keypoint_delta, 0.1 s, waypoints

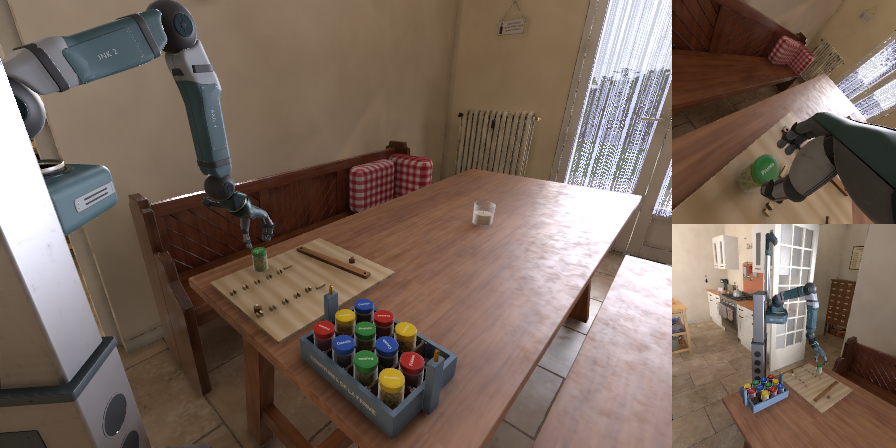R -251 450 949, 0 100 0, 59 0 81, 51, tips 15 14 125, 24 80 126, 6 80 125. Base. Camera 1303, -1 39 92, 100 2 0

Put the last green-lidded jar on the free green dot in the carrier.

R500519500502499503498499496t500500500i500499500m500499500 B500500500
